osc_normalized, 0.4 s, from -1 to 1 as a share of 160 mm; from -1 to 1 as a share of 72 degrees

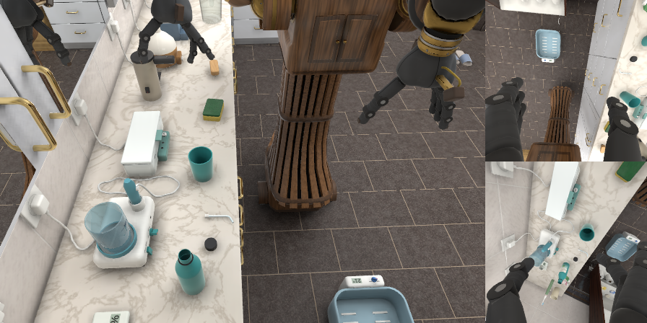R 406 -510 1250, 23 -20 -95, -40 88 -28, 100, tips 0 -61 145, 23 103 129, 0 56 147, -23 103 129. L 664 -26 1266, 0 0 -100, 0 -100 0, 126, tips 0 76 145, 23 -74 147, 0 -74 147, -23 -74 147. Camera 1139 -358 1699, -65 2 -76, 4 100 0

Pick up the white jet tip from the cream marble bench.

[0.341, 0.157, -0.404, -0.155, -0.072, 0.323, -0.14, 0.000, 0.047, 0.005, 0.000, 0.000, 0.000, 0.000, -0.083, -0.047, 0.000, 0.000, 0.000, 0.008, -0.012, -0.004, 0.000, 0.000, 0.000, -1.00, 0.000, 0.000, 0.000, 0.000, 0.000, 0.000, 0.000, 0.000, 0.000, 0.000, 0.000, 0.000]
